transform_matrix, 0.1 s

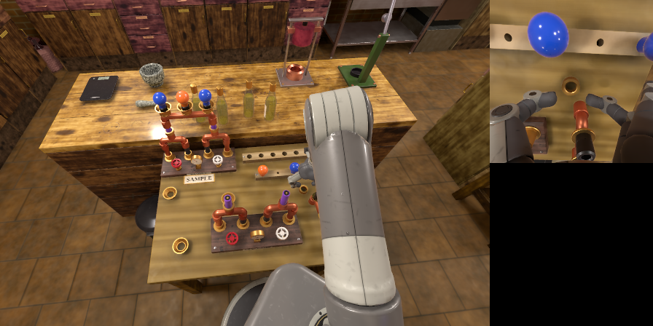R 555 223 50, 1 0 -100, 61 -79 1, 48, tips 0 -36 157, 30 125 157, 0 35 160, -30 125 157. Base. Head 32 55. Camera 1 195 922, 48 30 -82, 53 -85 0
matrix: 0.790 0.613 0.007 0.555 0.613 -0.790 -0.004 0.223 0.003 0.007 -1.000 0.050; gripper: 0.048; thumb: 0.000 -0.036 0.157; index: 0.030 0.125 0.157; middle: 0.000 0.035 0.160; ring: -0.030 0.125 0.157
base: 0.000 0.000 0.000
head: 0.563 0.965

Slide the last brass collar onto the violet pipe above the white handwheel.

matrix: 0.789 0.614 0.007 0.555 0.614 -0.789 -0.003 0.223 0.003 0.007 -1.000 0.047; gripper: 0.049; thumb: 0.000 -0.037 0.158; index: 0.030 0.125 0.156
base: 0.000 0.000 0.001
head: 0.561 0.965
